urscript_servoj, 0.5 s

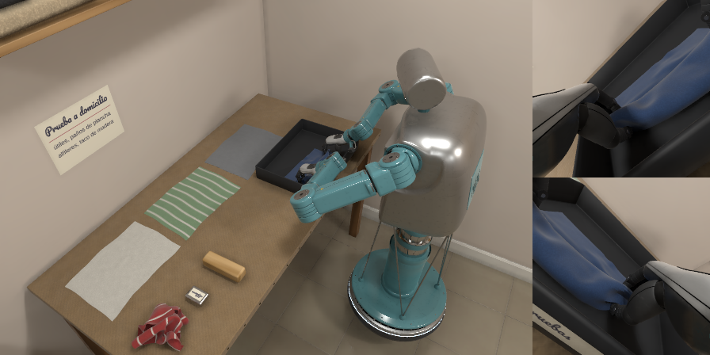R joints 71 36 -95 125 15 -88 94, 451 -104 825, 13 0 -99, 99 0 13, 8, tips 16 38 123, 21 60 124, 4 63 125. L joints 70 38 -94 125 14 -86 92, 458 110 825, 13 0 -99, -99 0 -13, 6, tips 16 -38 122, 21 -58 124, 4 -61 125. Torso joints 267. Base. Camera -125 1207 2006, 43 -60 -68, -84 -54 -6
servoj([1.2416, 0.6309, -1.6650, 2.1889, 0.2536, -1.5404, 1.6396]) # right
rq_move(233) # right
set_thumb([0.016, 0.038, 0.123]) # right
set_index([0.021, 0.060, 0.124]) # right
set_middle([0.004, 0.063, 0.125]) # right
servoj([1.2259, 0.6596, -1.6407, 2.1819, 0.2449, -1.5040, 1.6124]) # left
rq_move(238) # left
set_thumb([0.016, -0.038, 0.122]) # left
set_index([0.021, -0.058, 0.124]) # left
set_middle([0.004, -0.061, 0.125]) # left
set_torso([0.267])
set_base([0.000, 0.000, 0.0000])

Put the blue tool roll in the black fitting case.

servoj([1.3046, 0.6228, -1.5720, 2.1435, 0.4999, -1.5285, 1.5475]) # right
rq_move(247) # right
set_thumb([0.016, 0.040, 0.122]) # right
set_index([0.021, 0.058, 0.123]) # right
set_middle([0.004, 0.061, 0.124]) # right
servoj([1.2889, 0.6495, -1.5555, 2.1517, 0.4938, -1.5128, 1.5258]) # left
rq_move(253) # left
set_thumb([0.016, -0.041, 0.122]) # left
set_index([0.021, -0.055, 0.124]) # left
set_middle([0.004, -0.058, 0.125]) # left
set_base([0.000, 0.000, 0.0001])
